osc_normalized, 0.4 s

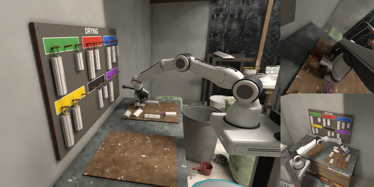R 652 -539 789, -1 0 -100, -15 -99 0, 26, tips 23 33 156, 24 99 157, 9 62 105, -14 57 94, -30 55 84. Base. Camera 506 857 1382, 9 -94 -32, -100 -9 -1

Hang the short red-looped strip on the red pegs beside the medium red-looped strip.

[-0.002, 0.002, -0.012, 0.000, 0.000, 0.000, 0.86, -0.005, 0.008, 0.005, 0.001, -0.007, -0.007, 0.005, -0.004, -0.037, 0.001, -0.001, -0.021, 0.003, 0.004, -0.027, 0.000, 0.000, 0.000]
